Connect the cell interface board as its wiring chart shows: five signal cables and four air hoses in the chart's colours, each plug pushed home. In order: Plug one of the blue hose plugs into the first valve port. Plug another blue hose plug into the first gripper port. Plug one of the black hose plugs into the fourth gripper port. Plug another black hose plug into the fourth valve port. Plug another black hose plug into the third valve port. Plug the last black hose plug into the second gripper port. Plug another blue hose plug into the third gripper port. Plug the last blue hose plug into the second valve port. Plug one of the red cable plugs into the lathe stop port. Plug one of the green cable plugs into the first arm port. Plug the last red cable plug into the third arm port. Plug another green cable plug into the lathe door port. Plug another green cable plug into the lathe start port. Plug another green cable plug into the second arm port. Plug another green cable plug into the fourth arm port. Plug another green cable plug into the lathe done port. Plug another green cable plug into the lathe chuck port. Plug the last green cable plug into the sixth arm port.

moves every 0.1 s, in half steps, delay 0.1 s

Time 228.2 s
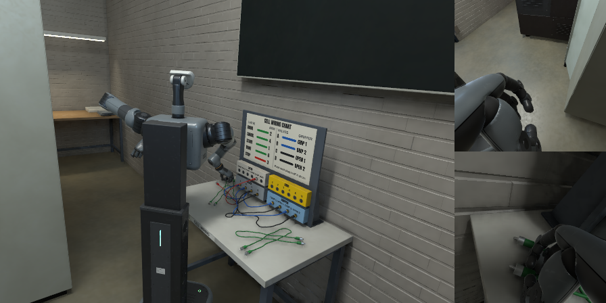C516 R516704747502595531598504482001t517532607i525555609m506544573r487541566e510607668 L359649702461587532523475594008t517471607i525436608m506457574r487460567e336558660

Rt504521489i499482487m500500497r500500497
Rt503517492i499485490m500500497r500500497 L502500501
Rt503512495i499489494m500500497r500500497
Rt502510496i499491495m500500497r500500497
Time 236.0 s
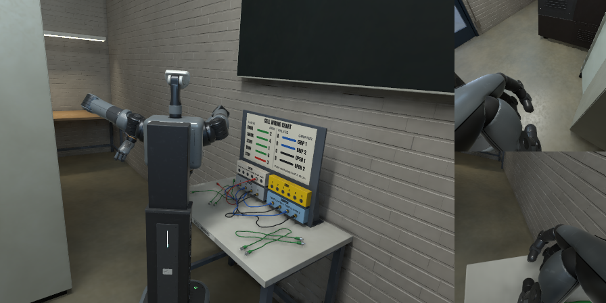C516 R437688689469595497503504600013t517526608i526567609m506544575r487540567e498570685 L337650682456587524503475597008t517471607i525436608m506457574r487460567e324558636

hold
hold
hold
hold
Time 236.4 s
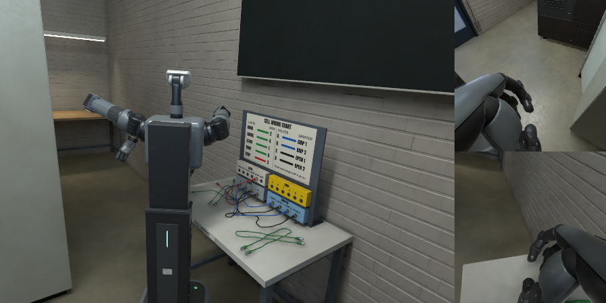C516 R439688690469595497504504600013t517526608i526567609m506544575r487540567e499570684 L339650683456586524504475597008t517471607i525436608m506457574r487460567e324558637

hold
L502498501
hold
R502496501500502500500
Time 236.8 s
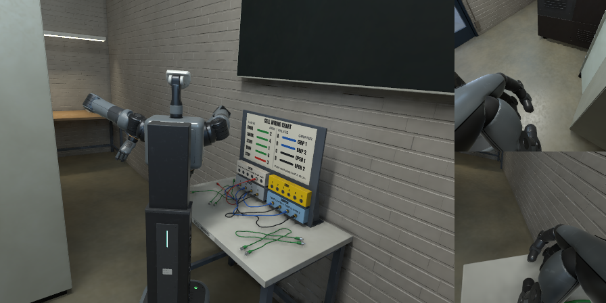C516 R439688690469595497504504600013t517526608i526567609m506544575r487540567e499570684 L339649683456586524503475597008t517471607i525436608m506457574r487460567e324558637

R517480511499510497500
R536462524500522496500
R554442538498534495500
R566430545498540495500
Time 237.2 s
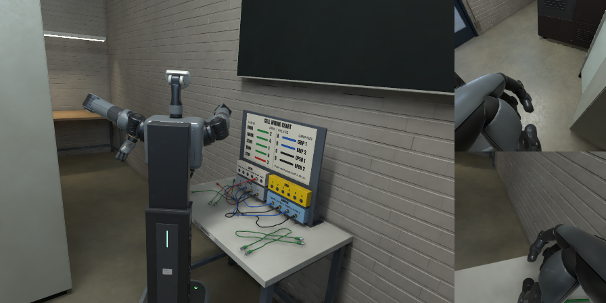C516 R442684692470596500512504599013t517526608i526567609m506544575r487540567e501566683 L339649683456587524503475597008t517471607i525436608m506457574r487460567e324558637

R569426548498542493500
R571426549497544492500
R573430550497544492500
R576436553497546492500
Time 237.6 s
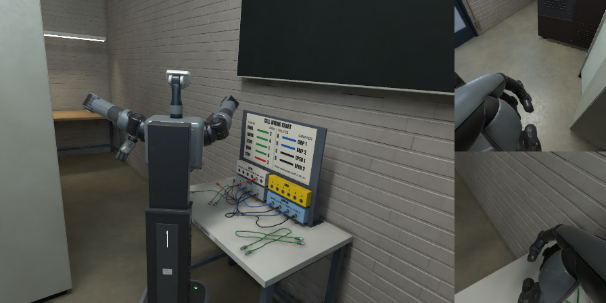C516 R458668702475597507542505590013t517526608i526567609m506544575r487540567e511552678 L339649683456586524503475597008t517471607i525436608m506457574r487460567e324558637

R579448556497548492500e534466472
R582462559495548492500
R585478563494548493500
R587492563494550493500
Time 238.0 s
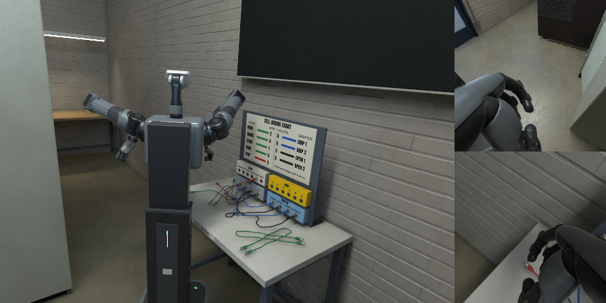C516 R475657714484598511571504570013t517526608i526567609m506544575r487540567e520544672 L339649683456586524503475597008t517471607i525436608m506457574r487460567e324558637

R589508564494548493500e526534506
R589522564493546495500e525550512
R587534563493546495500e517556517
R586542561495544496500e502558522
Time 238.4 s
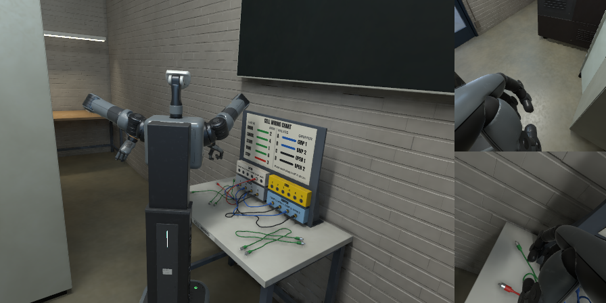C516 R495658728492599510592504539013t517526608i526567609m506544575r487540567e526551672 L339649683456587524503475597008t517471607i525436608m506457574r487460567e324558637

R582548559495544496500 L500502500
R580550559495542496500
R574554554494538498500
R566562547496534499500
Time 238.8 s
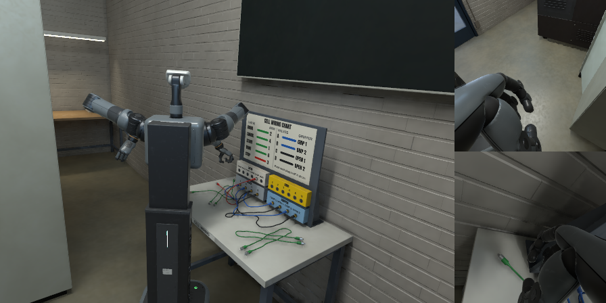C516 R513668741498600507600502507013t517526608i526567609m506544575r487540567e525565678 L339650683456586524504475597008t517471607i525436608m506457574r487460567e324558637

R544574530499522497500
R520580514501510498500
R504570506
R499554502
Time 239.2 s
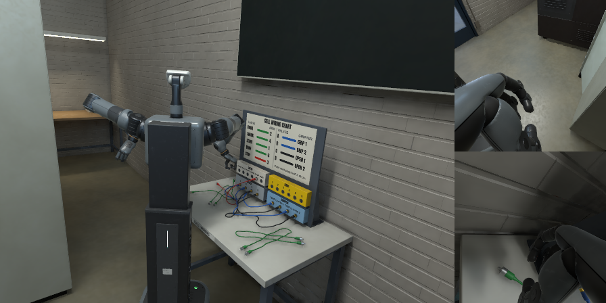C516 R524684747500600504599501489013t517526608i526567609m506544575r487540567e520583681 L339650683456586524503475597008t517471607i525436608m506457574r487460567e324558637

R500528500
R500508500
hold
hold
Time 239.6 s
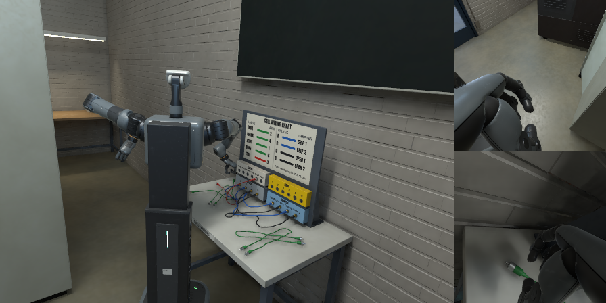C516 R524691748500600505599501489013t517526608i526567609m506544575r487540567e518589681 L339650683456587524503475597008t517471607i525436608m506457574r487460567e324558637

hold
hold
hold
R503498499
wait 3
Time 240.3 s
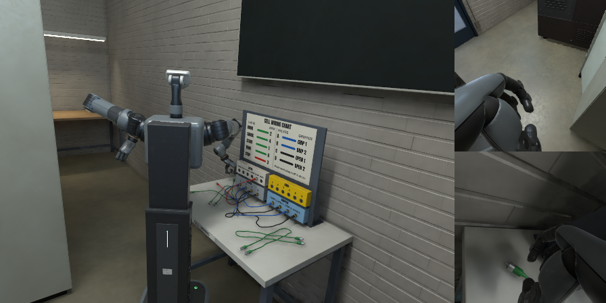C516 R524691748500600505599500489013t517526608i526567609m506544575r487540567e518589681 L339650683456586524503475597008t517471607i525436608m506457574r487460567e324558637

R513524501
R525546501500498500500
R523552500
R516544502502498501500
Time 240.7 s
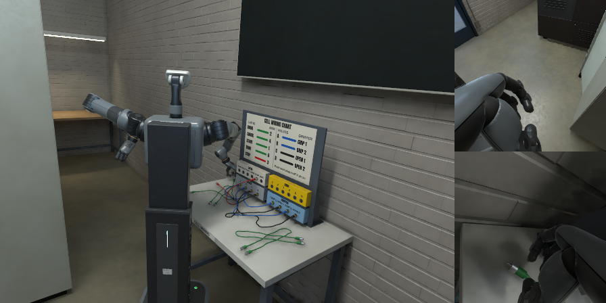C516 R527697748500600505599500490013t517526608i526567609m506544575r487540567e518593681 L339650683456587524503475597008t517471607i525436608m506457574r487460567e324558637

R506538500
R501528498
R498516499
hold
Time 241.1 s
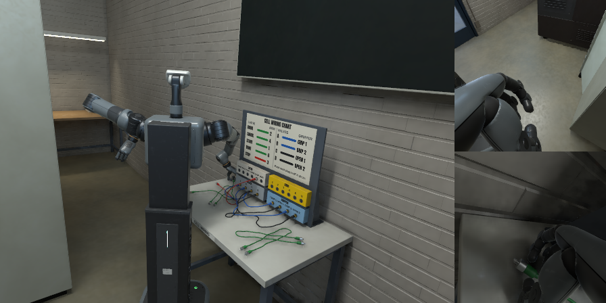C516 R528705748500600505600501490013t517526608i526567609m506544575r487540567e515601679 L339650683456587524503475597008t517471607i525436608m506457574r487460567e324558637

hold
hold
R501498498t500504500i500495500
hold
R500498500t500504500i500495500
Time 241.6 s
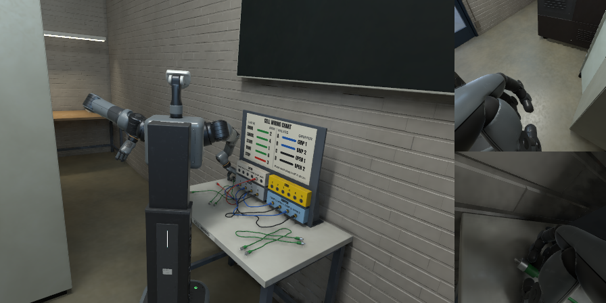C516 R529705748500600506600501491012t517526608i526566609m506544575r487540567e515602679 L339650683456586524503475597008t517471607i525436608m506457574r487460567e324558637

Ri500495500
Rt500502500i500495500
Rt500502500i500495500
Rt500502500i500495500
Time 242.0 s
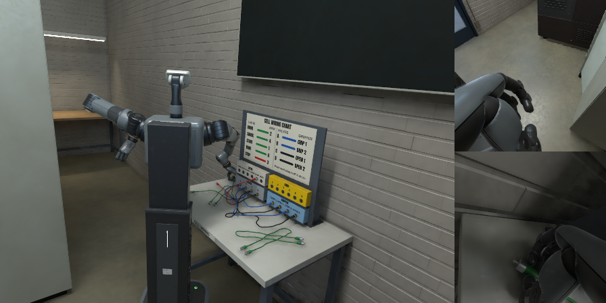C516 R529705748500600506600501491004t517531608i525559609m506544575r487540567e515601679 L339650683456586524503475597008t517471607i525436608m506457574r487460567e324558637

Rt500503500i500497500
Rt501503498i500497498m500500499r500500499
Ri500497497m500500498r500500498
Rt501504498i500495498m500500497
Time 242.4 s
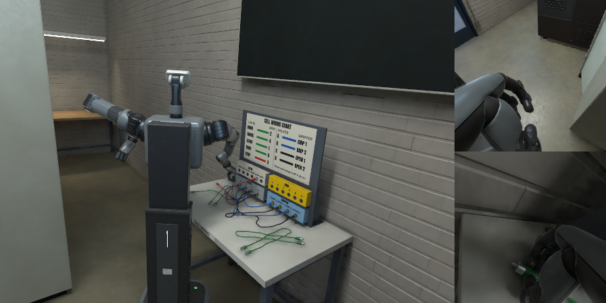C516 R528704748500600506600501491001t517532608i525556609m506544575r487540566e515601679 L339650683456586524503475597008t517471607i525436608m506457574r487460567e324558637

Rt500505498r500500498
Ri500495498m500500498
Rt501506498i500494497m500500498r500501498
Rt502507497i500493496
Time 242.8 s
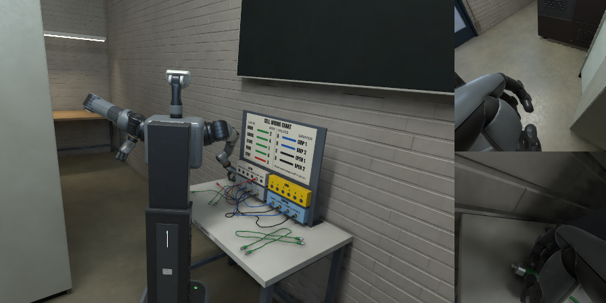C516 R529704748500600506600501490000t517533607i525555609m506544572r487540564e515601679 L339650683456586524503475597008t517471607i525436608m506457574r487460567e324558637

hold
Rt502508497i499492496m500500499r500500499
hold
Rt502509497i499491495m500500499r500500499
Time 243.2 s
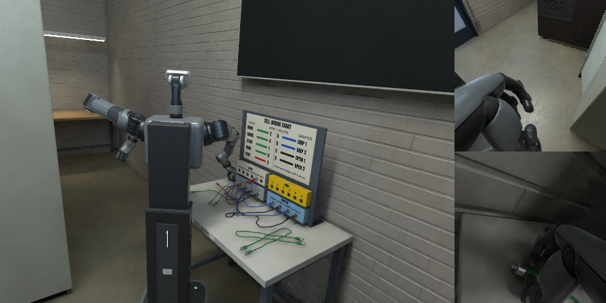C516 R529704748500600506600501490000t517533607i525555609m506544570r487541562e515601679 L339650683456586524503475597008t517471607i525436608m506457574r487460567e324558637

R500498500t502510496i499490494m500500499r500500499
R500484500
R498468499t502511495i499489493m500500499r500500499
R486452492500502500500
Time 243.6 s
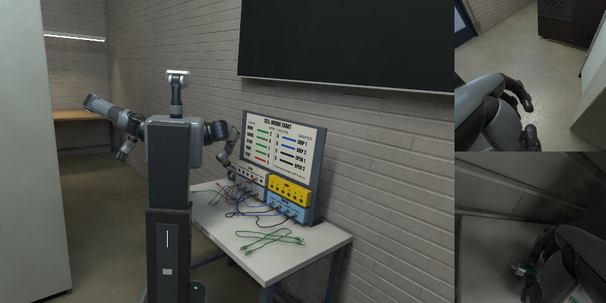C516 R528702748500600506600501491000t516533608i525555610m506544569r487541561e516600680 L339650683456587524503475597008t517471607i525436608m506457574r487460567e324558637

R466446483500504500500t503512495i499488492m500500499r500500499
R444454474503506499500
R425468467503510499500t503513494i499487491m500500498
R416474461503510499500
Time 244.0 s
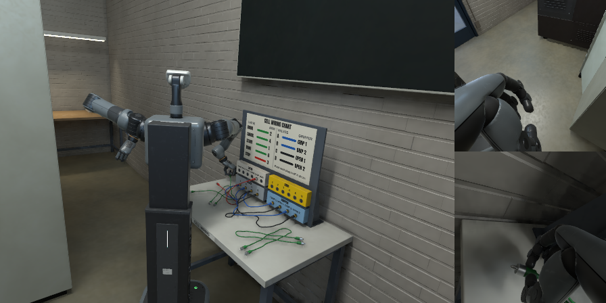C516 R519692744500600508599501487000t516533608i525555610m506544568r487541560e519588681 L339649683456586524503475597008t517471607i525436608m506457574r487460567e324558637

R413476460504510500500t503514493i499486490r500501499
R413478458504512500500e467470509
R417480455503512499500t504516492i499485489r500501499e465478508
R419480449503510499500
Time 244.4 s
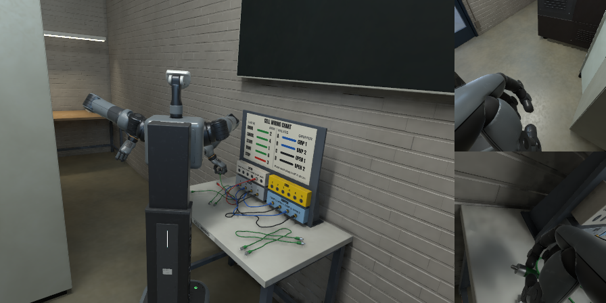C516 R500687735502599511598501479000t516533608i525555610m506544566r487542559e513582683 L339650683456586524503475597008t517471607i525436608m506457574r487460567e324558637

R421482444504510500500t504517492i499484488m500501499r500500499
R425486439504510500500
R428488436503512499500t505518491i499483487m500500498r500500499
R432490433503512499500
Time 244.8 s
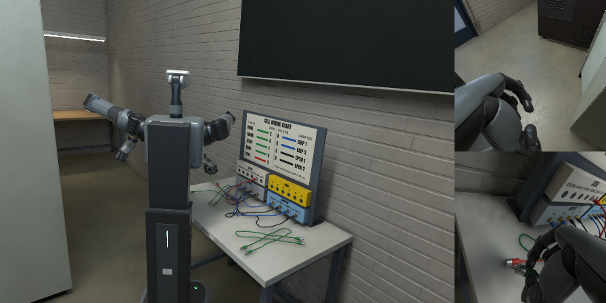C516 R483684723503599515596501471000t516534608i525555610m506545566r487542558e507578684 L339650683456586524503475597008t517471607i525436608m506457574r487460567e324558637

R435492430503510499500t505519490i499482486m500500499r500500499
R434492427503510499500
R434492427504510500500
R436492428505510498500
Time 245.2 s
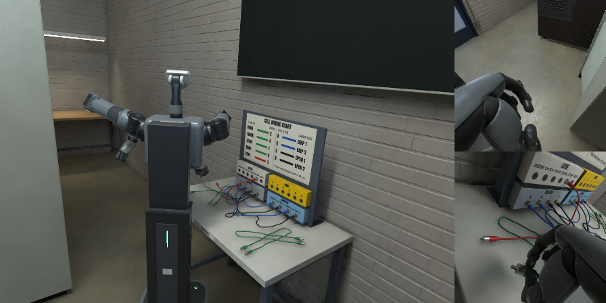C516 R469682708506598518593501464000t516534608i525555610m506545564r487542557e500577685 L339650683456586524503475597008t517471607i525436608m506457574r487460567e324558637

R436492428503512497500
R439492425503512499500
R445490421504512500500
R458486415505510498500i499481485m500500499r500501499e462496494
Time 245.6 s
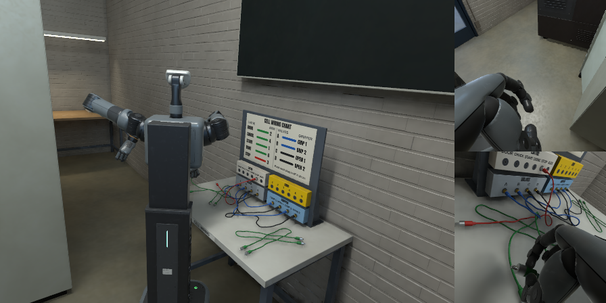C516 R455680692508597521590502456000t516534608i525555610m506545564r487542557e491578685 L339650683456587524503475597008t517471607i525436608m506457574r487460567e324558637

R468484411503510499500
R480482407503512499500
R494482405503512497500
R502480406503512497500
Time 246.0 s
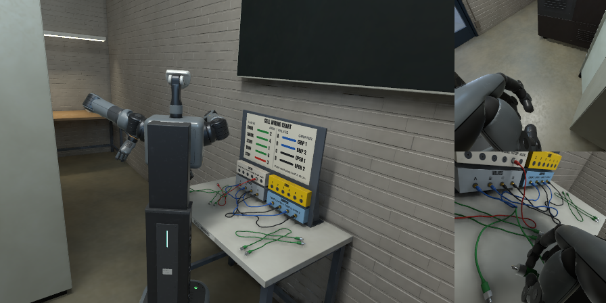C516 R449677672512596524586502449000t516534608i525555610m506545563r486543556e485578684 L339650683456587524503475597008t517471607i525436608m506457574r487460567e324558637

R507478409503510497500
R509482422503508499500
R506486440503508499500
R502492467
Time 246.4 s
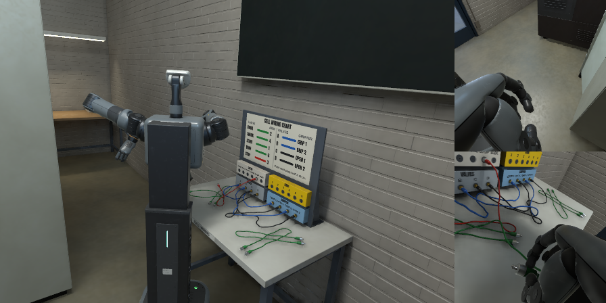C516 R450673654515595526582503443000t516534608i525555610m506545563r486543556e482577683 L339650683456587524503475597008t517471607i525436608m506457574r487460567e324558637

R502498490
hold
R500500500498500499500
R500500500
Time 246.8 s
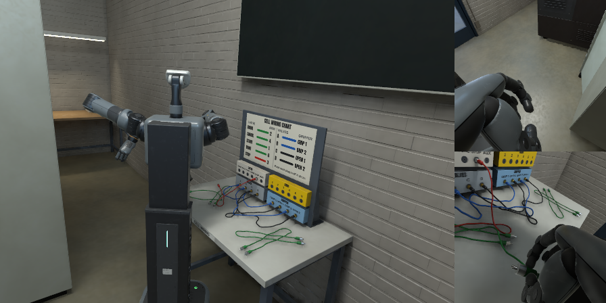C516 R450672652515595526581503442000t516534608i525555610m506545563r486543556e481577683 L339650683456587524503475597008t517471607i525436608m506457574r487460567e324558637

hold
B500500499
B498500492
B495500480
B492500465
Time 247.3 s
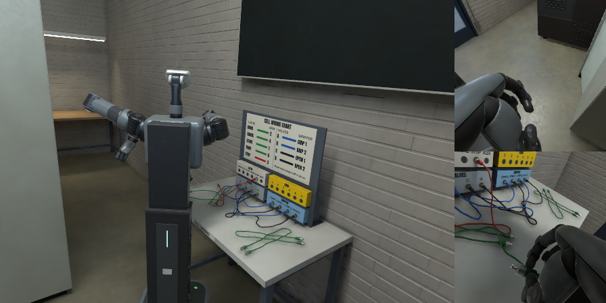C516 R450672651516595525581502442000t516534608i525555610m506545563r486543556e481577682 L339650684456587524504475597008t517471607i525436608m506457574r487460567e324558638

B489500453
L504498500 B487501442
R503500497 L504498500 B485501434
R503500499 B483501428
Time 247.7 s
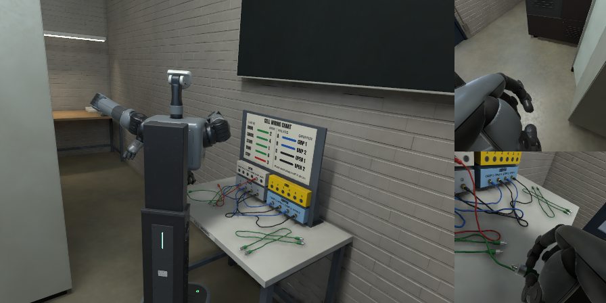C516 R458672645519595523573502431000t516534608i525555610m506545563r486543556e493577672 L352650692460587530517475595008t517471607i525436608m506457574r487460567e332558649

B482501426
B482501426
L500500500 B483501428
L500500500 B484501433
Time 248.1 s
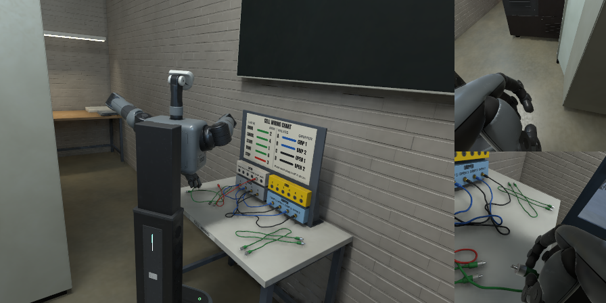C516 R470672633523595518556502417000t516534608i525555610m506545563r486543556e509577652 L376650702467587538537475589008t517471607i525436608m506457574r487460567e347558664

B486501441
B488501452
B491500465
L496500500 B494500478
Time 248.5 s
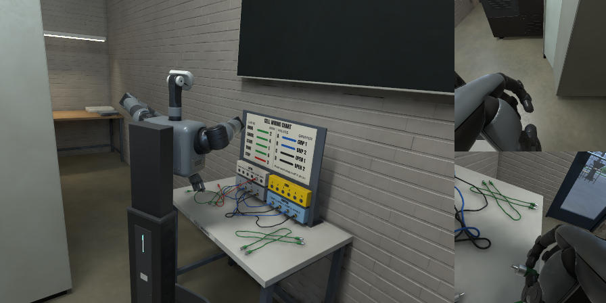C516 R477672621526595514540502408000t516534608i525555610m506545563r486543556e519577632 L398649706474586543553475581008t517471607i525436608m506457574r487460567e361558674

R497500501
R497500503
hold
L500500500
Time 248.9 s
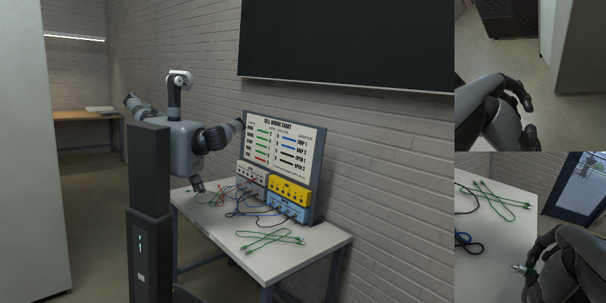C516 R477672618527595513536502407000t516534608i525555610m506545563r486543556e520577628 L402649706476586544556475579008t517471607i525436608m506457574r487460567e364558676

hold
hold
hold
hold
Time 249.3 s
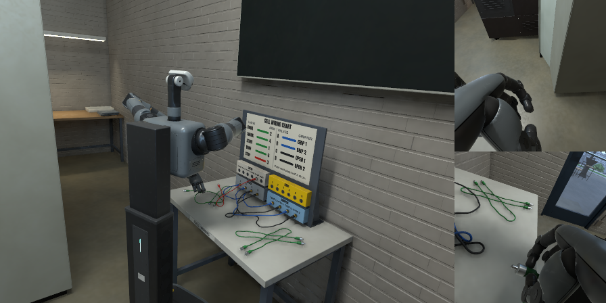C516 R477672618527595513537502407000t516534608i525555610m506545563r486543556e520577628 L401649706476586544556475579008t517471607i525436608m506457574r487460567e364558676

R528494504
R559486508
R586480510
R603478510
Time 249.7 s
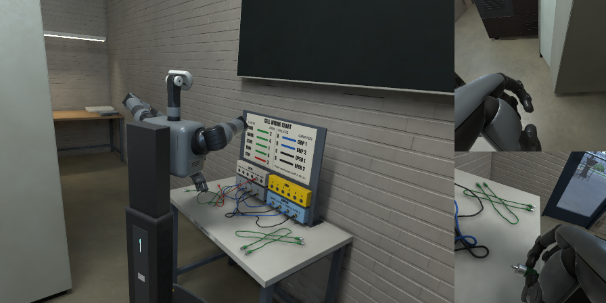C516 R483671620527595513537502407000t516534608i525555610m506545563r486543556e525574626 L401650706476587544556475579008t517471607i525436608m506457574r487460567e364558676

R609476512
R609474512t506519490i498480484
R609474512
R609474512501502498500
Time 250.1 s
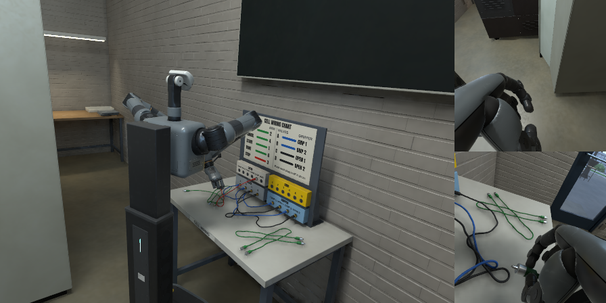C516 R506665622526596513537502407000t516534608i525555610m506545563r486543556e541565615 L402649706476587544556475579008t517471607i525436608m506457574r487460567e364558676

R609474512
R609476512
R609476512
R608476514e524472443
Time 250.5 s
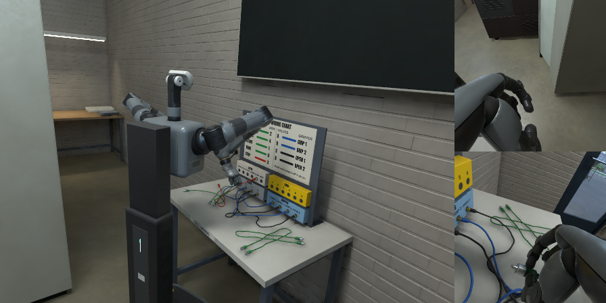C516 R530660624526596513536503407000t516534608i525555610m506545563r486543556e552557600 L402649706476587544556475579008t517471607i525436608m506457574r487460567e364558676

R603482516
R596490518
R583510519
R565528521
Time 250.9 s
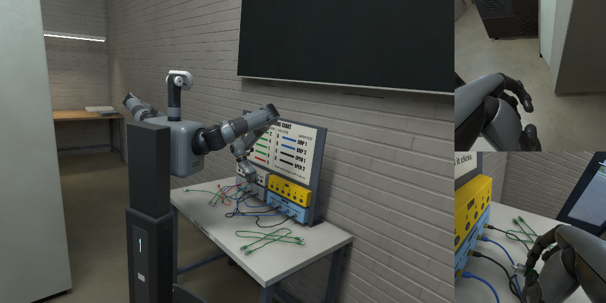C516 R553656627526596512536502407000t516534608i525555610m506545563r486543556e557553588 L401649706476587544556475579008t517471607i525436608m506457574r487460567e364558676

R545540522
R532544523
R523540519
R517530513
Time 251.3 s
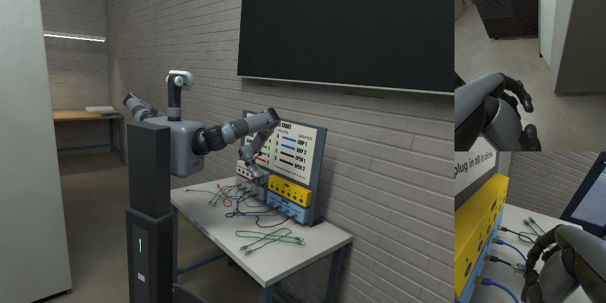C516 R564664632527596512535502406000t516534608i525555610m506545563r486543556e558559591 L402649706476586544556475579008t517471607i525436608m506457574r487460567e364558676

R509516505
R502506501
hold
hold
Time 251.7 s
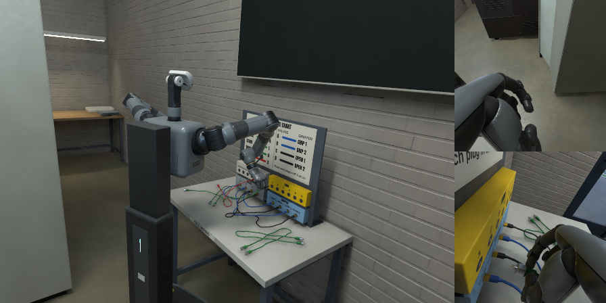C516 R567668633527595512536502407000t516534608i525555610m506545563r486543556e558562593 L402649706476586544556475579008t517471607i525436608m506457574r487460567e364558676

hold
hold
R515504510501498503500
R530510522502496505500
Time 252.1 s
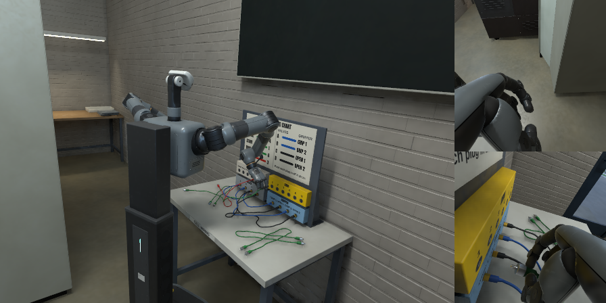C516 R567668634527596513536502407000t516534608i525555610m506545563r486543556e558562593 L401649706476587544556475579008t517471607i525436608m506457574r487460567e364558676

R536512524502494505500
R534510524502494505500
R528504522
R521500517502498501500
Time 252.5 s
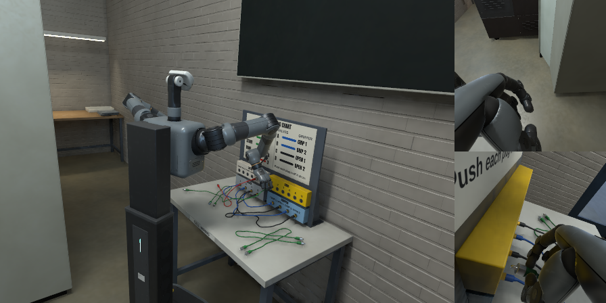C516 R574671639522596515539505408000t516534608i525555610m506545563r486543556e558565593 L402649706476586544556475579008t517471607i525436608m506457574r487460567e364558676

R512496509506502496500
R505494504512508490500
R503492503514510486500
R505490504514510486500
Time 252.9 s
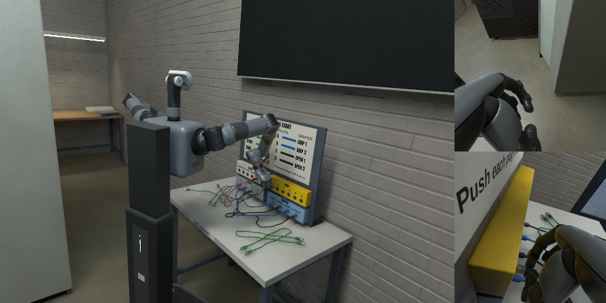C516 R576670640527594519536508407000t516534608i525555610m506545563r486543556e558565593 L401649706476586544556475579008t517471607i525436608m506457574r487460567e364558676

R505486504516510487500
R503484503516508487500
R503488503510506491500
R503492503504502495500t509519489i499480483
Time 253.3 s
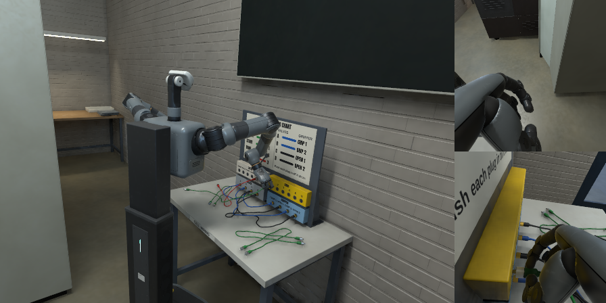C516 R576669641536590526532514406000t515533608i525555610m506545563r486543556e558563592 L402649706476586544556475579008t517471607i525436608m506457574r487460567e364558676

hold
hold
R506492507
R509494510e495494507
